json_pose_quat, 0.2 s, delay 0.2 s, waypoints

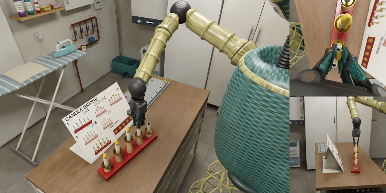R 571 74 194, -1 0 -100, 95 -31 -1, 15. Base. Camera 142 716 947, 42 -69 -60, -86 -51 -1
{"arm": {"position": [0.571, 0.074, 0.194], "rotation": [0.002, -0.809, -0.588, 0.002], "gripper": 0.015}, "base": [0.000, 0.000, 0.000]}

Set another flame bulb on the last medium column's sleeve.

{"arm": {"position": [0.571, 0.074, 0.182], "rotation": [0.003, -0.843, -0.538, 0.001], "gripper": 0.000}, "base": [0.000, 0.000, -0.001]}
